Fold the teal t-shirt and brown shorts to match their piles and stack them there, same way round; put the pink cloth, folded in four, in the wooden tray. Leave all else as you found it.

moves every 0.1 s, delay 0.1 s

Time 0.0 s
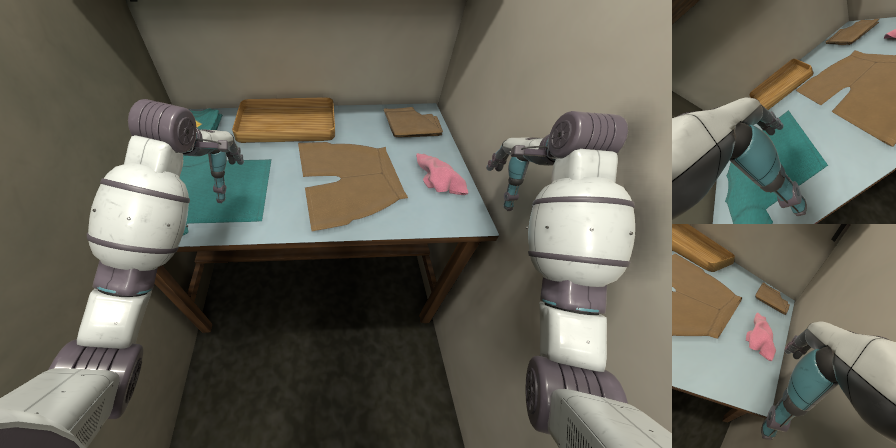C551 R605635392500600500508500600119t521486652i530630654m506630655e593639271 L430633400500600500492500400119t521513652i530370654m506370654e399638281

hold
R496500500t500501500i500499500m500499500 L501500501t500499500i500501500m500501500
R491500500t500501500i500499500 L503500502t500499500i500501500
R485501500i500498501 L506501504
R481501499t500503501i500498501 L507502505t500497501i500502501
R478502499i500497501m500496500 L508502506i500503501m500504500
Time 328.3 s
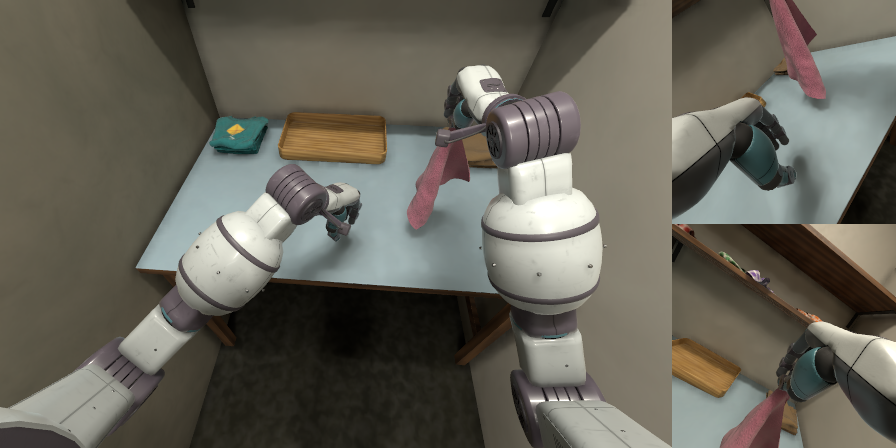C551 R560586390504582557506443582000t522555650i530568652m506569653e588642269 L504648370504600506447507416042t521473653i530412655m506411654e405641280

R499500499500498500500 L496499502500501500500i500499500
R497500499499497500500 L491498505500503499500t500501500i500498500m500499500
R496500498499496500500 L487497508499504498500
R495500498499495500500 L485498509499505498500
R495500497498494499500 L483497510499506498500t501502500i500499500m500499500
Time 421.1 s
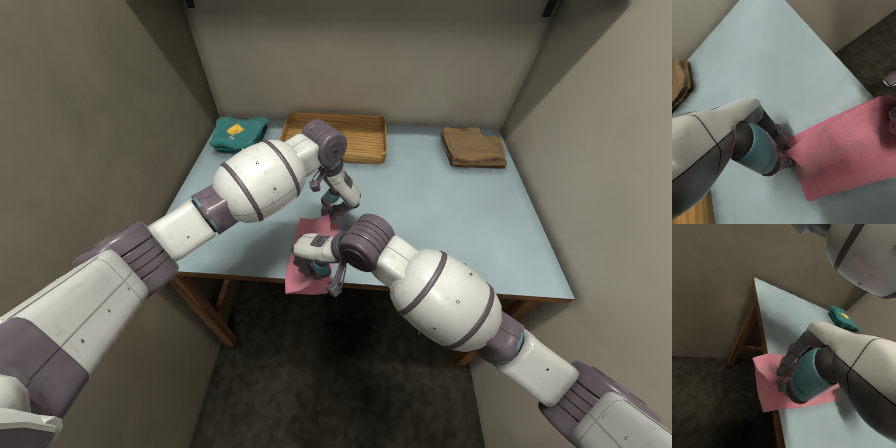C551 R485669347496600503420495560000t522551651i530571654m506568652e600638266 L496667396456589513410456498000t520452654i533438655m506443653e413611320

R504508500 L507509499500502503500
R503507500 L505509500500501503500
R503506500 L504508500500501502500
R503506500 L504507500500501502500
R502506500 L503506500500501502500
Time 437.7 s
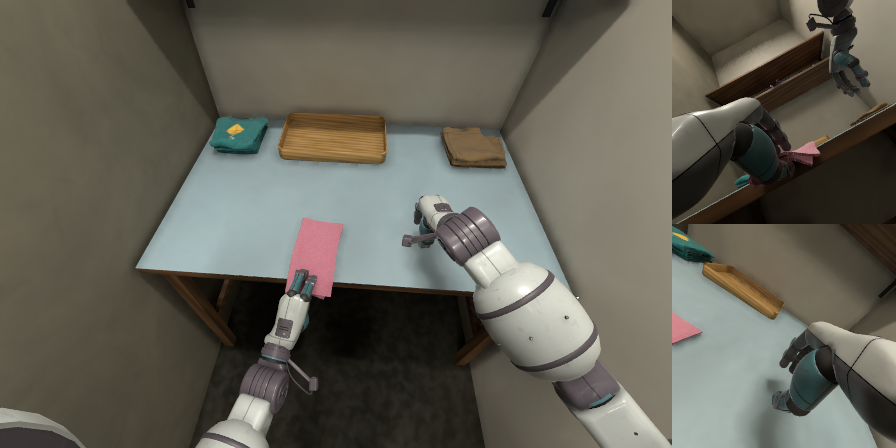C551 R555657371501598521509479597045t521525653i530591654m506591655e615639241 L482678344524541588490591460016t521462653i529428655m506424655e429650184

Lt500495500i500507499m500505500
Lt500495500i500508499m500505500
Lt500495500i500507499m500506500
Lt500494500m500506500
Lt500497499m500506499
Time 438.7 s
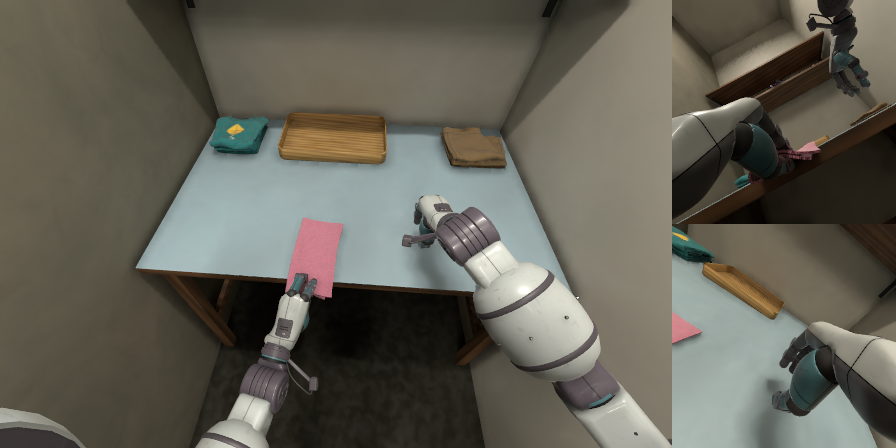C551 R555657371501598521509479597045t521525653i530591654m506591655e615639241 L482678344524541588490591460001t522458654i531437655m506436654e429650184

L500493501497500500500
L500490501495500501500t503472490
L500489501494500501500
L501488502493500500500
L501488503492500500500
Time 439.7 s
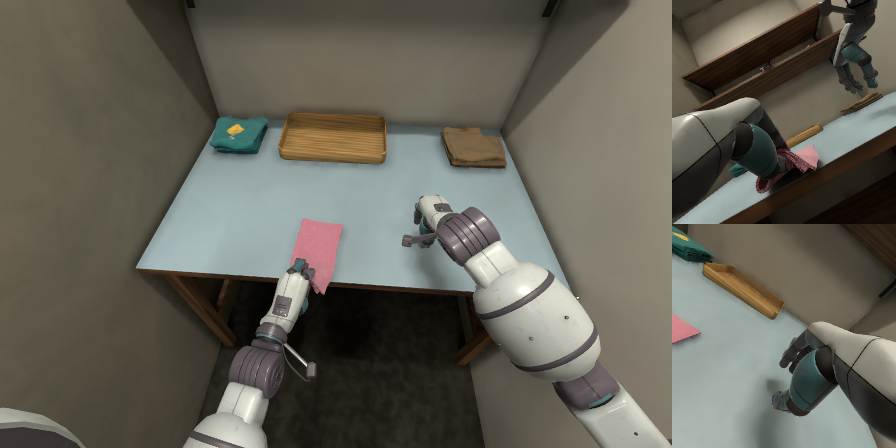C551 R555657371501598521509479597045t521525653i530591654m506591655e615639241 L482667347522563574487577438000t519456654i525435655m507437654e434650181

L501487508489500501500
L501487510488500501500
L501488510488500501500
L501489511488500501500e511509522
L501489512487500501500e502510529
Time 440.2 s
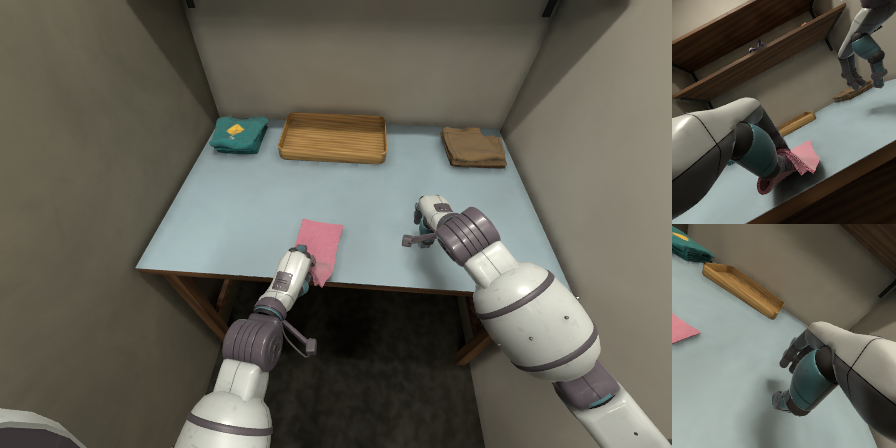C551 R555657371502598521509479597045t521525653i530591654m506591655e615639241 L483662351521578559486562423000t519457654i525435655m507437653e441654190

L501490513487500501500e493510535
L501490514487500501500e487510540
L501493513486500501500e483509544
R500500500 L502492514486500501500e479507549
L502492515486501501500e477505553
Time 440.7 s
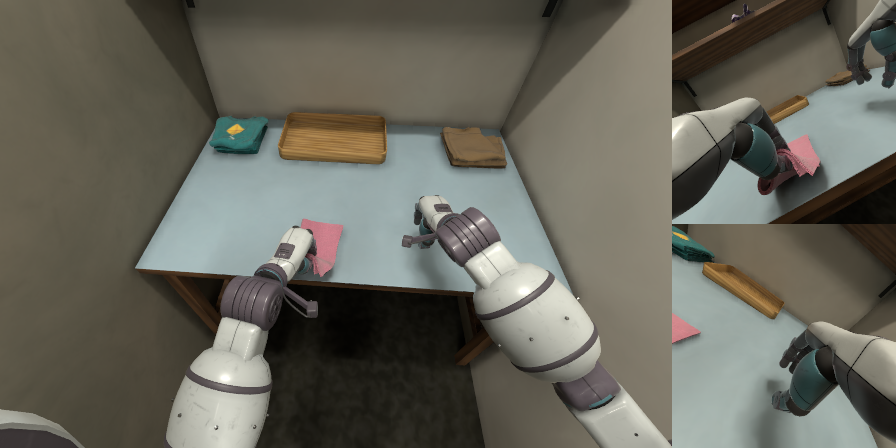C551 R555657371502598521509479597045t521525653i530591654m506591655e615639241 L484657357520590539485542410000t519457654i525436655m507437653e434658211

L502493516486501502500e476502556
L501495516486501502500e475499558
L502494517486501501500e476495559
L502496517485500501500e477492558
L502495517486500501500e481489557
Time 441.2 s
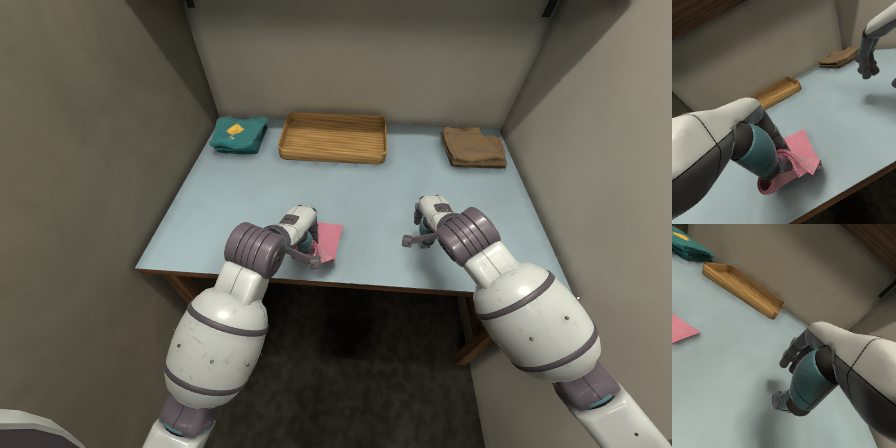C551 R555657371502598521509479597045t521525653i530591654m506591655e615639241 L485655365517597514483517403000t519457654i525436655m507437653e422657241

L502498517486501501500e492490550
L502500517486501501500
L503499518487501501500
L503501517487501502500
L502503517487501502500
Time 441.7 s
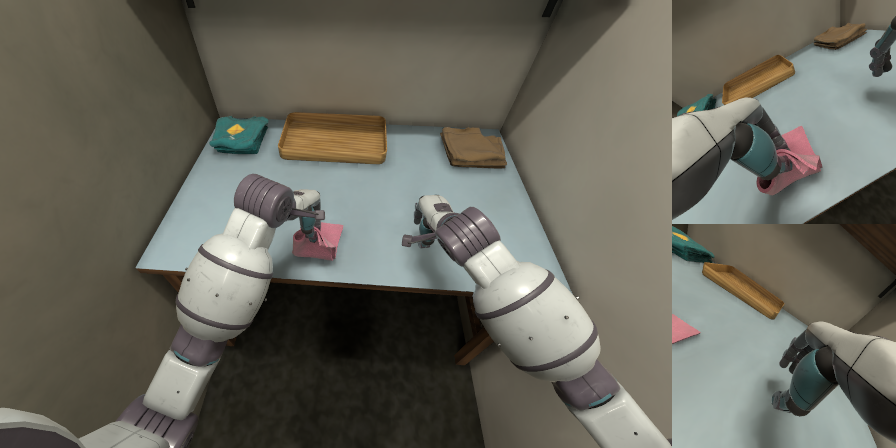C551 R555657371502598521509479597045t521525653i530591654m506591655e615639241 L486655372515599492482495402000t519457654i525436655m507437653e422653260

L502505516488500501500
L503505516489500501500e501487533
L503506516489501501500e492484535
L501506516489501501500e496484532
L501508515490500501500
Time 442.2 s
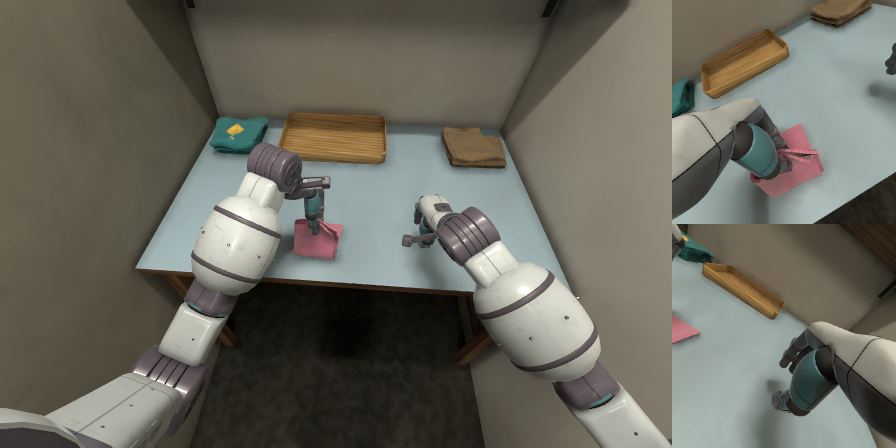C551 R555657371502598521509479597045t521525653i530591654m506591655e615639241 L487658380512595471481473406000t519457654i525436655m507438653e424647279

L502507514491500501500
L503510512491501501500
L503511512492501501500e501488522
L502512512493500501500e493485522
L500512512493500501500e496487519
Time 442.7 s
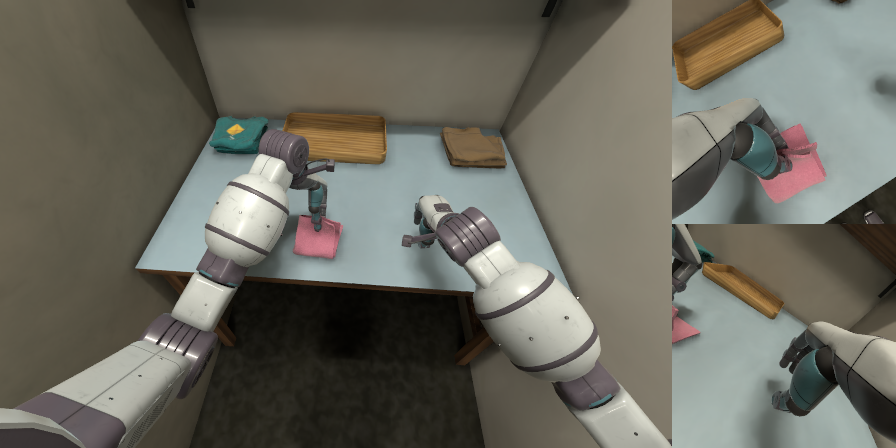C551 R555657371502598520509479597045t521525653i530591654m506591655e614639241 L488663386510588453481456412000t519458654i525437655m507438653e426639294

L501511510494500501500
L502511508495500501500
L502508507496500500500
hold
hold
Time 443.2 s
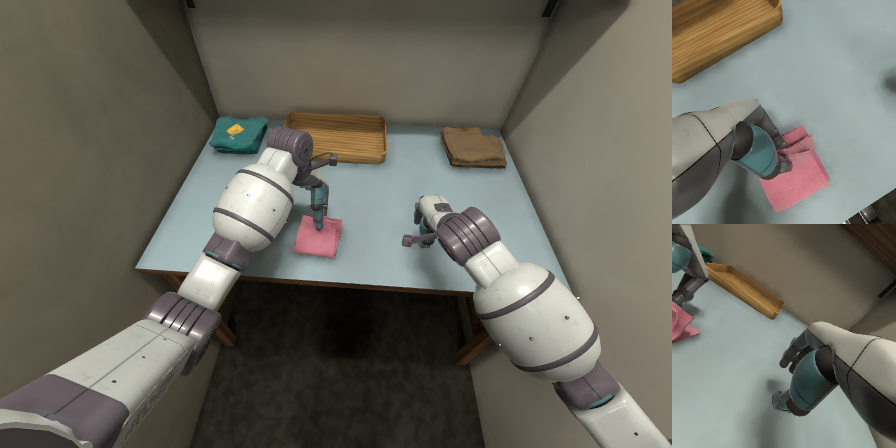C551 R555657371502598521509479597045t521525653i530591654m506591655e614639241 L489668390509583445481447417000t519458654i525437655m507438653e428635299

hold
L500500500
hold
hold
L500501501
L500501502
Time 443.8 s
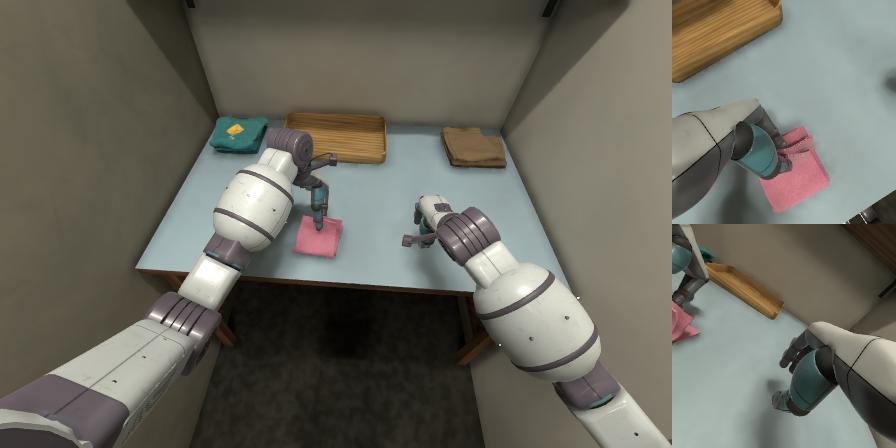C551 R555657371501598521509479597045t521525653i530591654m506591655e615639241 L489668390509584446481448417000t519458654i525437655m507438653e428636299

L500502502
L501502502
L501503503
L500503503
L500503503
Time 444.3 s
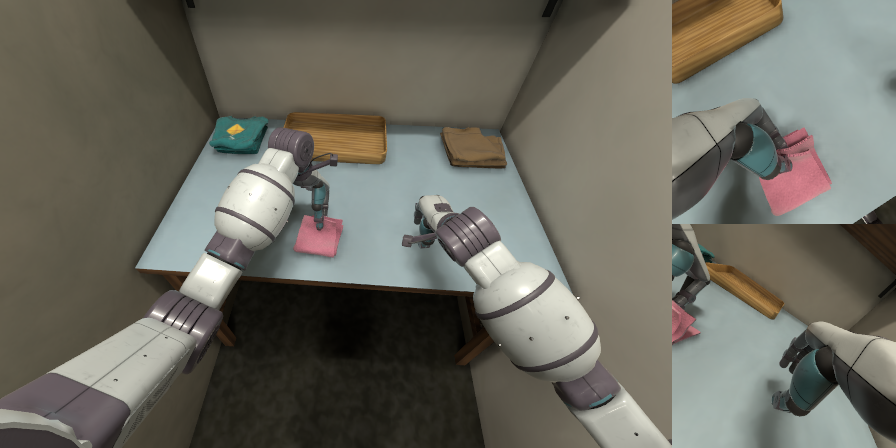C551 R555657371502598521509479597045t521525653i530591654m506591655e615639241 L489669392509584446481448417000t519458654i525437655m507438653e429635300

L500503503
Le497497504
L500501502e493496504
L500501501e494496504
hold
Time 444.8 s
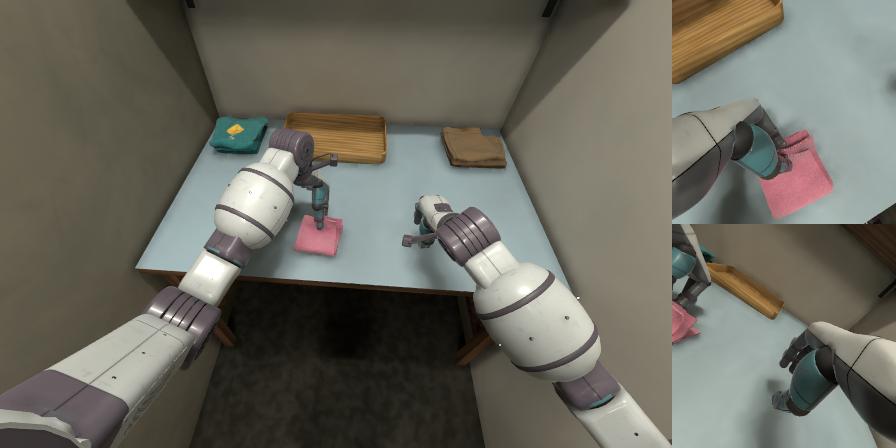C551 R555657371501598521509479597045t521525653i530591654m506591655e615639241 L489670393508584446481448417000t519458654i525437655m507438653e428634301

hold
hold
hold
hold
L500499501506500499500
L501499502513501498500t504476493i503514495m500502499
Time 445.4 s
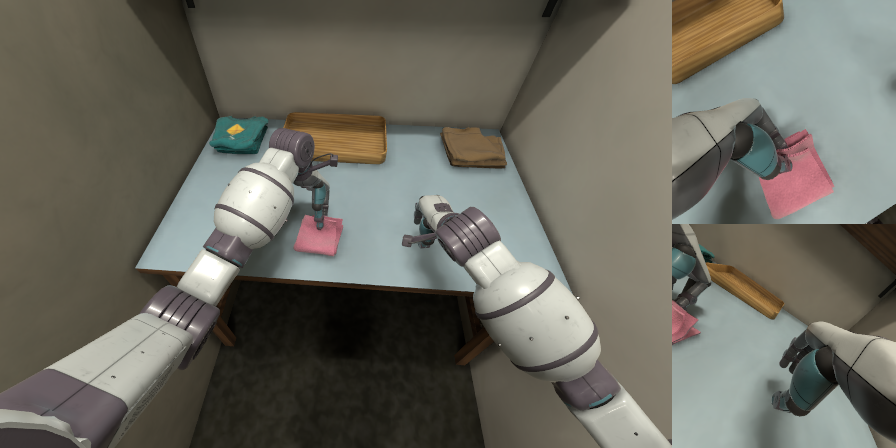C551 R555657371501598520509479597045t521525653i530591654m506591655e615639241 L489670393509585448481451415000t519458654i525437655m507438653e427635300

L501499501514501499500t503489497i504502499m499496501
L501498501513501499500t502493499i504497500m499495502
L501499503511500499500t501498499i502489501m499492501
L501501503509500500500t501495499i501496499m500496501
L501501503507501501500t500499499i501495498m500494500
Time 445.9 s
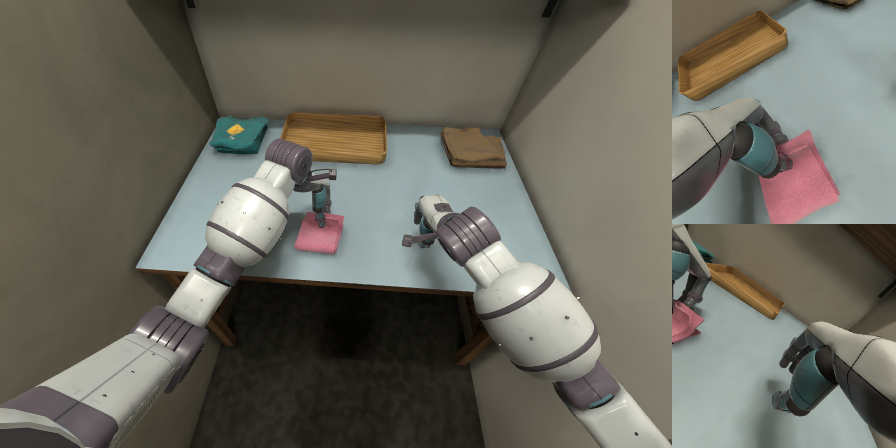C551 R555657371501598521509479597045t521525653i530591654m506591655e615639241 L490670395510594467479470407005t521455654i530429656m505431655e423639293

L501500503506501501500t500499499i500500499m500499500
L501500503506500501500t500504499i500497500m500497500
L501500503505500500500m500499500
L501501504505501501500t500506500i500496500m500496500
L501500504504501501500t500503501i500499500m500498500
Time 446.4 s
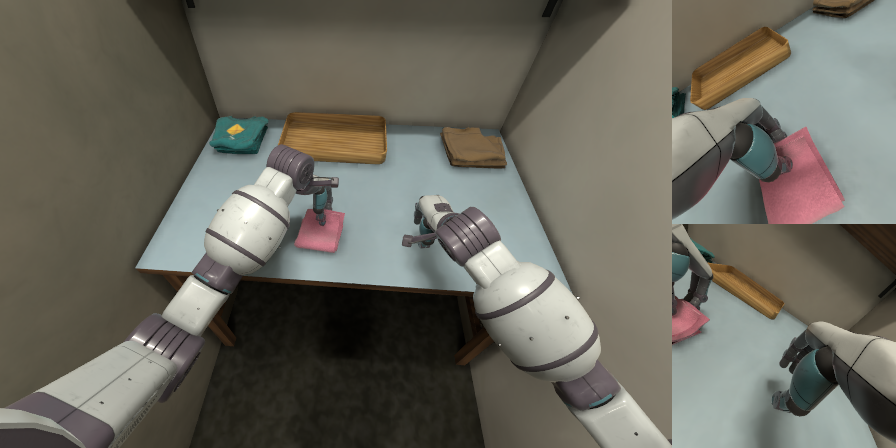C551 R555657371501598521509479597045t521525653i530591654m506591655e615639241 L490670397509597477479479404010t521457652i530426655m506427655e421640290

L502501504504500501500t500505501i500496500m500495500
L502501504504500501500t500502500i500499500m500498500
L502500503503500502500t500505500i500495500m500495500
L501500504503500502500t500501500i500499500m500499500
L501500504503501501500t500504500i500496500m500496500
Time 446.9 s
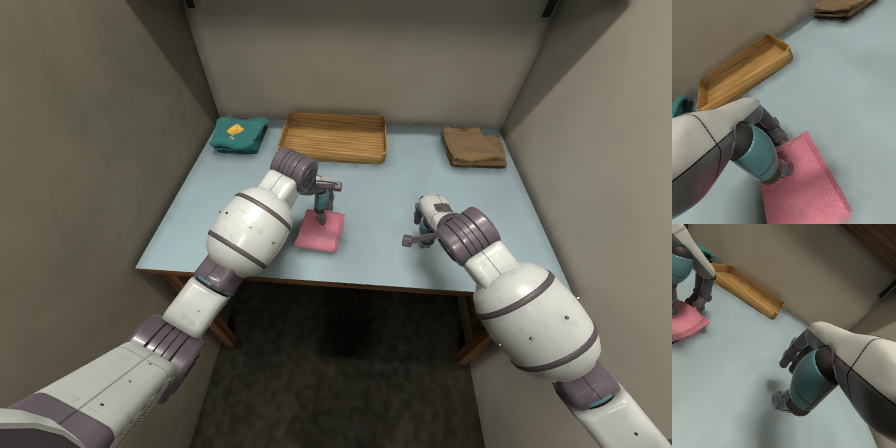C551 R555657371502598521509479597045t521525653i530591654m506591655e615639241 L491671400505599484479486403022t521463653i530421655m506421655e421640290

L501501503502501501500t500506500i500494500m500494500
L501500502t500509500i500491500m500491500
Lt500511500i500489500m500489500
Lt500510500i500490500m500490500
hold
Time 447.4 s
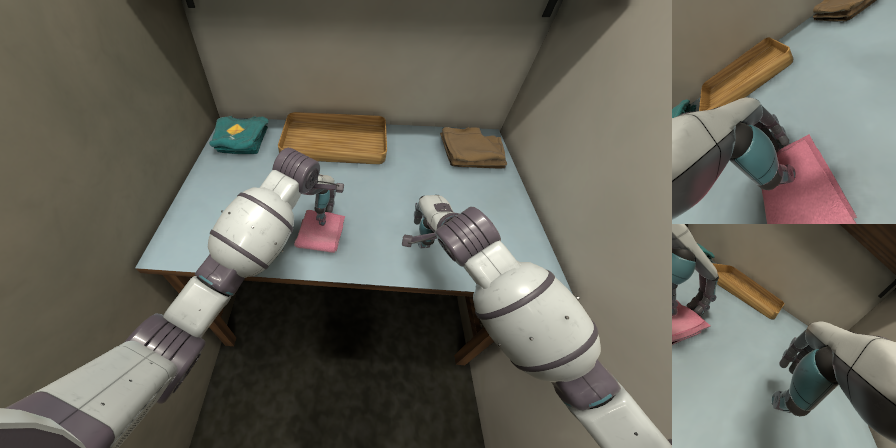C551 R555657371501598521509479597045t521525653i530591654m506591655e615639241 L491671401504599486478487403045t521474653i530409655m505409655e421640290

hold
hold
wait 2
L500497500502500500500
L500493499503499501500t501499500i499501500m500501500
L500489497503499501500
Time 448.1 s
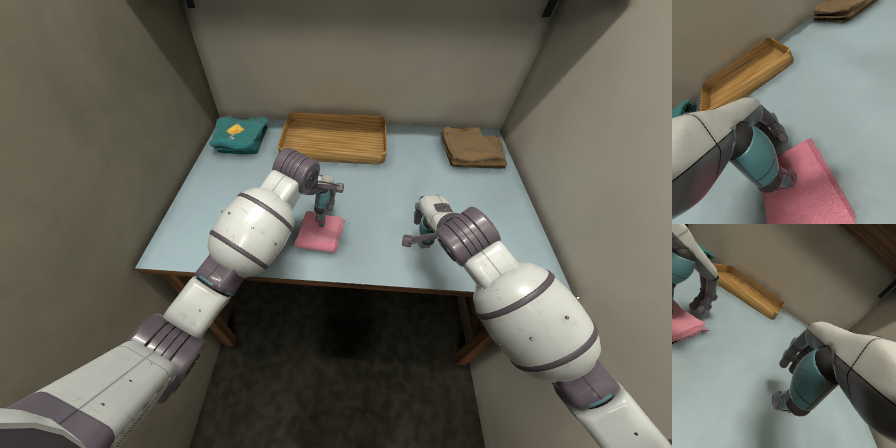C551 R555657371501598520509479597045t521525653i530591654m506591655e615639241 L491670401504599488478489403052t521478653i530406655m505406655e421640289

L500488496504500501500i500502500m500502500
L499489495504500501500t500499500
L499490493505500501500t499500500i501500500m501500500
L498492490506499500500t500501500
L497494486506499500500i500498500m500498500
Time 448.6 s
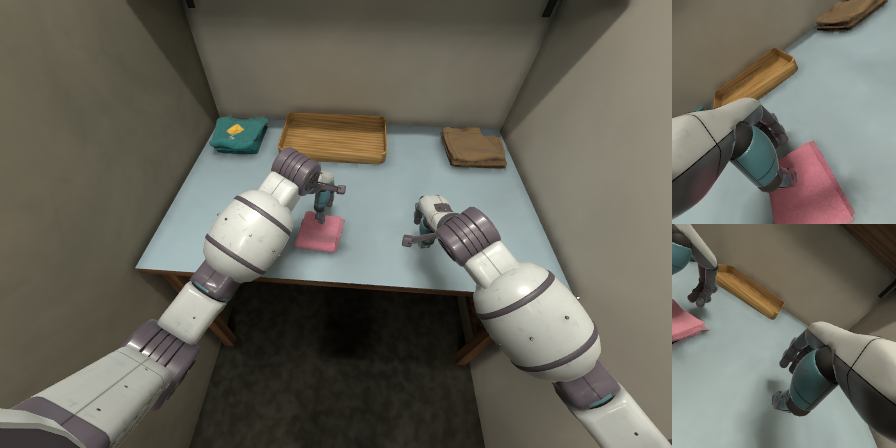C551 R555657371501598520509479597045t521525653i530591654m506591655e615639241 L491664398503600496479497402049t521477653i530407655m506407655e418642285

L495496480506499500500
L495496475507499500500t500502500
L494498472508499501500i500499500m500499500
L494499472507499501500
L494501472506500500500
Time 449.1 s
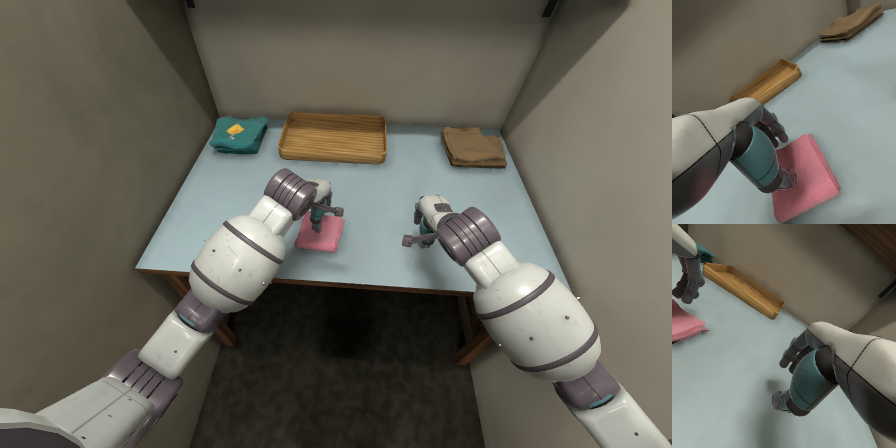C551 R555657371501598521509479597045t521525653i530591654m506591655e615639241 L488662387502600510481510402053t521479653i530405655m506405655e411647271

L495504473505500499500
L494507475504500499500
L495508477504500499500
L497509483504500499500e488502477
L498510489503500500500
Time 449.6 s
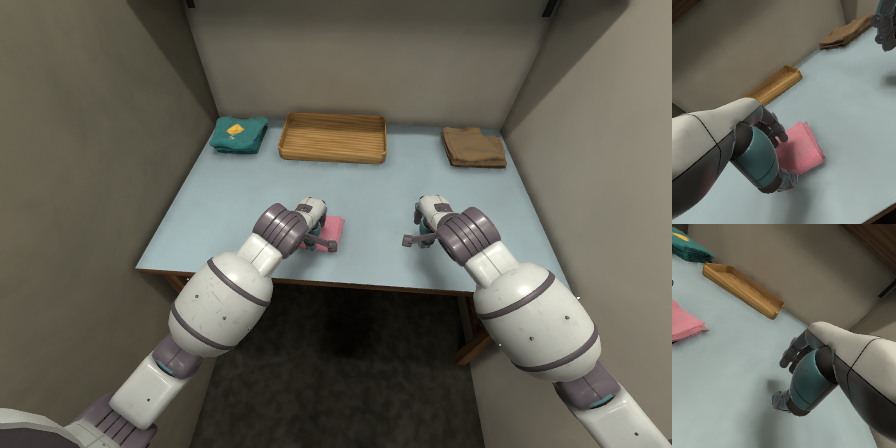C551 R555657371501598521509479597045t521525653i530591654m506591655e615639241 L485664374504598519482519404054t521479653i530405655m506405655e404650255

L499509495502500500500
L500509498
L500510499
L500510499
L500509499
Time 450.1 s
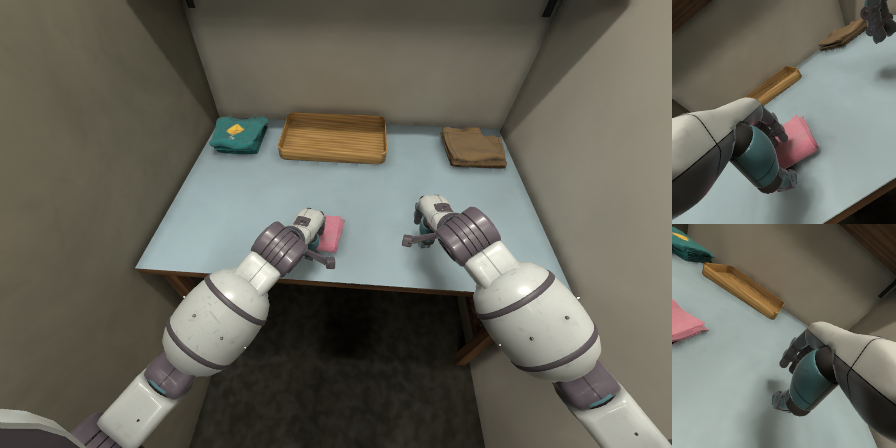C551 R555657371501598521509479597045t521525653i530591654m506591655e615639241 L485669372504598521482522404054t521479653i530405655m506405655e403650251

L500507500
L500507500
L500506500
hold
Lt500499500i500501500m500501500
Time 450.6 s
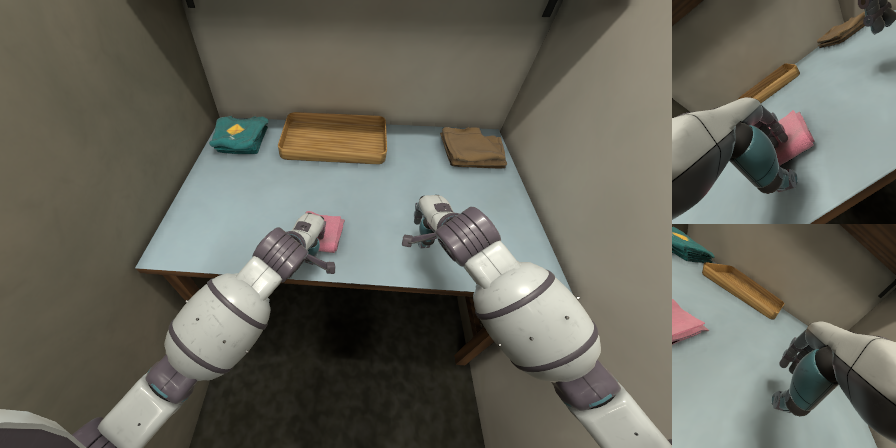C551 R555657371501598520509479597045t521525653i530591654m506591655e615639241 L485673372504598521482522404054t521479653i530405655m506405655e403650250

hold
L500500498501500500500t500498500i500502500m500502500
L500500497502500500500t500497500
Lt501491499i499505499m500503499
L499500498501500500500t500498500i500503500m500503500
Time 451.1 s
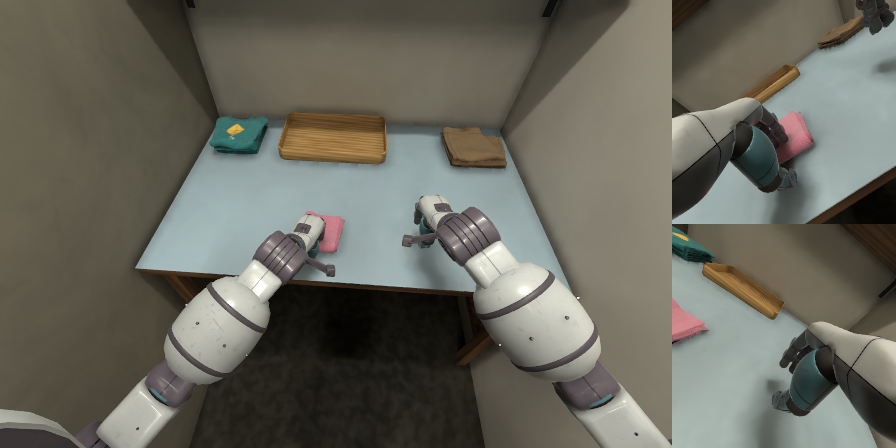C551 R555657371501598520509479597045t521525653i530591654m506591655e615639241 L485673371504597523482523405048t521475653i530408654m506407655e403651249

L499501498502500499500t500496500i500503500
L499501497t501488498i500509499m500506499
L500500498502500500500t500499500i500501500m500502500
L500499498502500500500t500499500i500501500
L500501498502500500500t500497500i500502500m500503500
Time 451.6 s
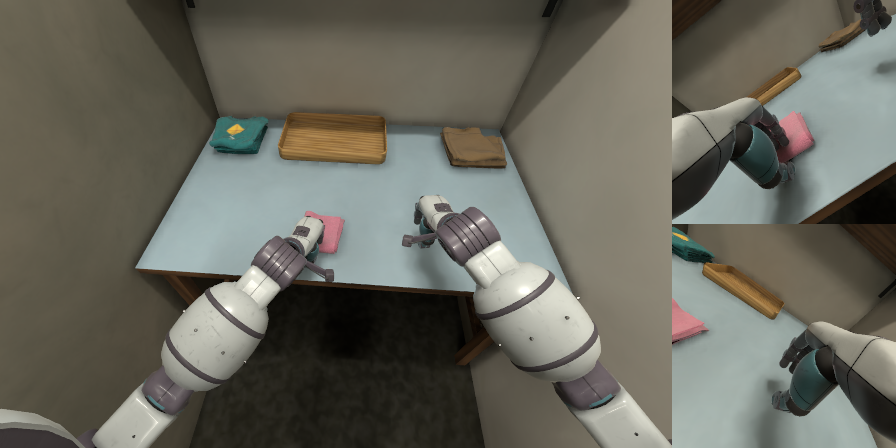C551 R555657371501598521509479597045t521525653i530591654m506591655e615639241 L485673370505596526482527405036t522469652i530413654m506412654e402651246

L499501498502500499500t499501501i500502501m500503500
L500500498502500499500t500495499i500503499m500503499
L500500498t499503500i500499500m500501500
Lt500502500i500499500
hold
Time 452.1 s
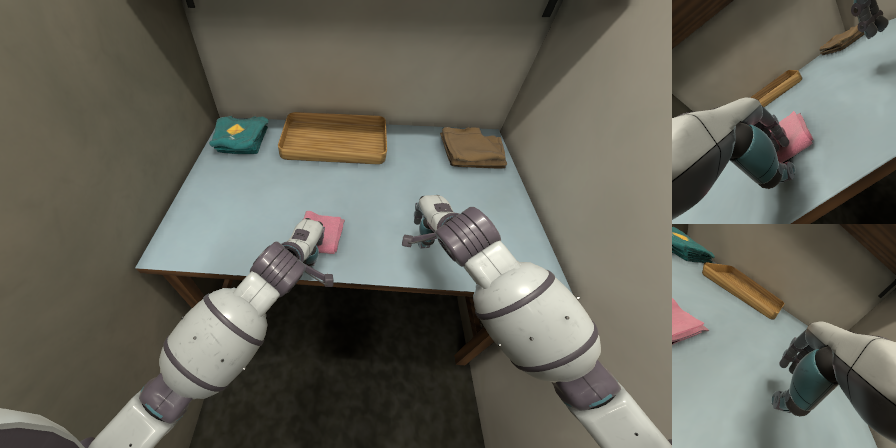C551 R555657371501598521509479597045t521525653i530591654m506591655e615639241 L484673369506596529482529406033t521468652i530415654m506415654e402651244

Lt500502501
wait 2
L500497500499500500500
L500495501498500501500
L500493501497500501500
L501493501497500501500m500499500
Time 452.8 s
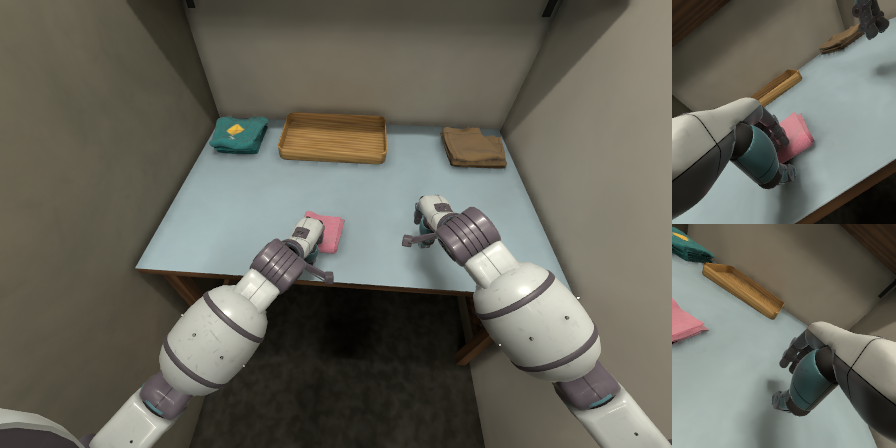C551 R555657371502598521509479597045t521525653i530591654m506591655e615639241 L484672370505596527482527406035t521470653i530414654m506415654e402651245

L501492501496500501500
L501491502496500500500
L501490504496500500500
L502491506496500501500m500501500
L502490512496500501500
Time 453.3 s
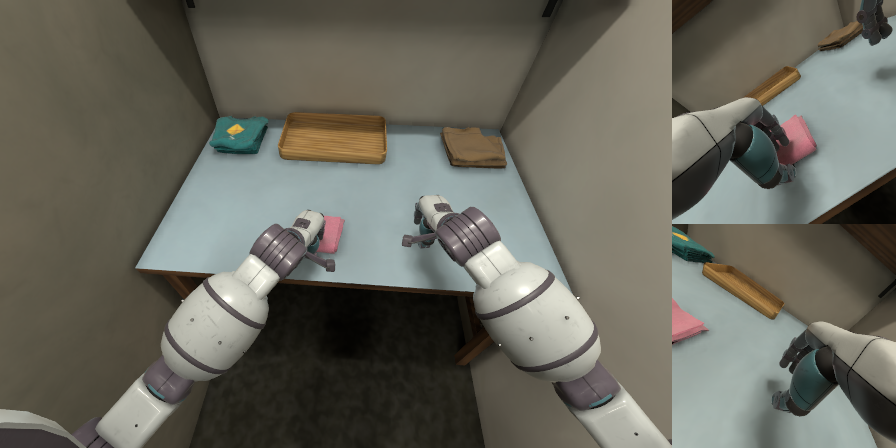C551 R555657371502598521509479597045t521525653i530591654m506591655e615639241 L485666371504598520481520404036t521470653i530414654m506414654e404650252

L503491518496500501500t500499500i500501500
L503492523496500501500
L504495525496500501500
L504498527497500500500e508493529
L505500530498500500500t500499500e509493528
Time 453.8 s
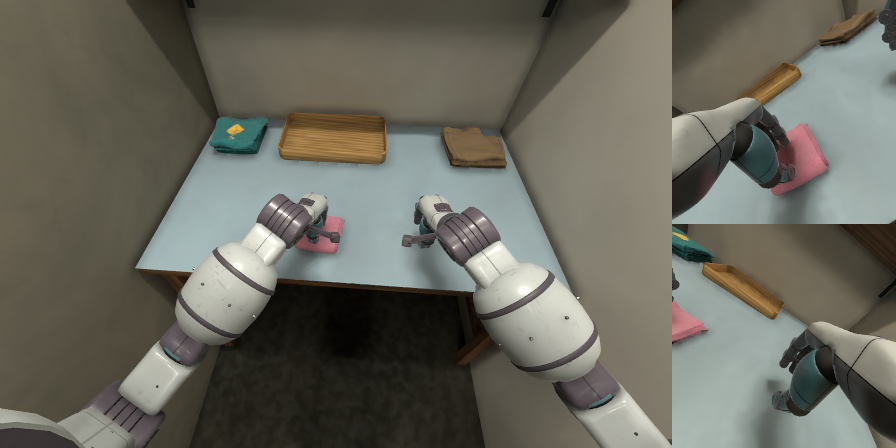C551 R555657371502598520509479597045t521525653i530591654m506591655e615639241 L487663382502599513481513403034t521469653i530415654m506415654e409648267

L505501532498500500500
L505501534498500501500
L506501534498500501500
L506501533498500500500i500501500m500501500
L505503529
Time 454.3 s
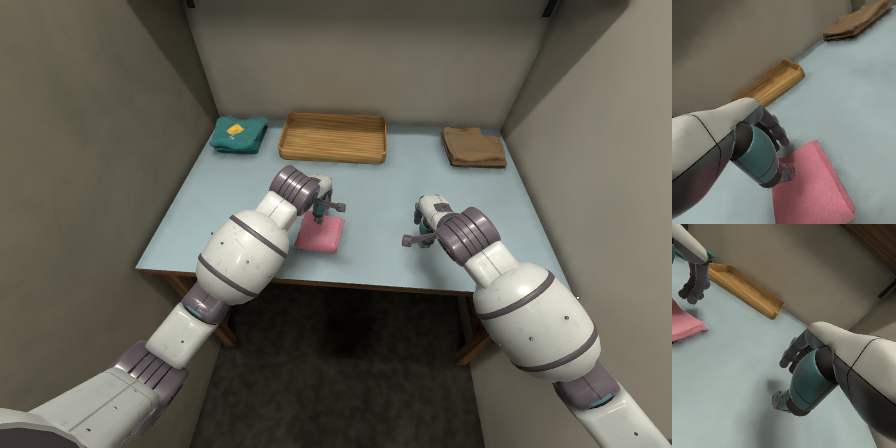C551 R555657371502598520509479597045t521525653i530591654m506591655e614639241 L490664400501600508481508402033t522468653i530415654m506415654e416644282

L504503526499500500500
L503505522
L503507520
L503510516
L502511512
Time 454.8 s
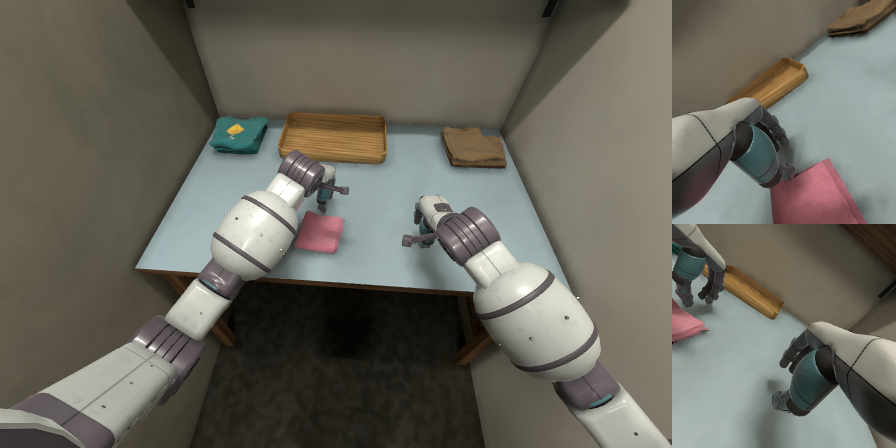C551 R555657371502598520509479597045t521525653i530591654m506591655e615639241 L492667411501600506481506402032t522468653i530416654m506416654e421641289

L501510506
L500509502
L500508500
L500507500
L500507500
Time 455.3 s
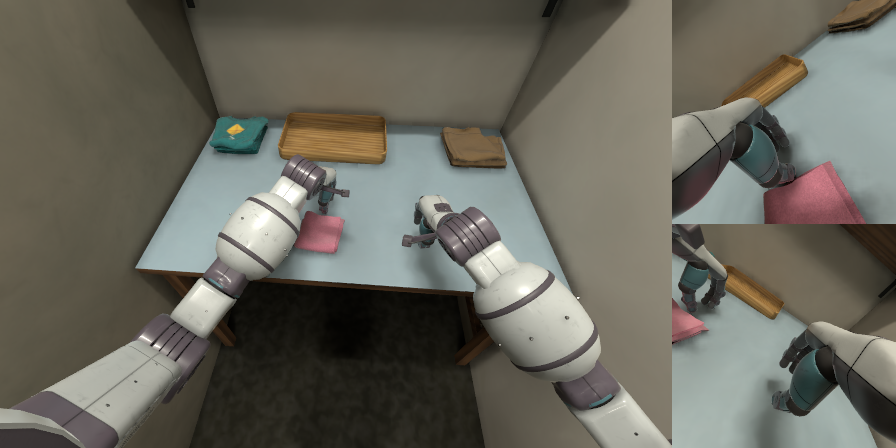C551 R555657371502598521509479597045t521525653i530591654m506591655e615639241 L492672413501600507481507402032t522468653i530416654m506416654e423641290

L500506500
L500505500
L500504499
L500503498
L500501497
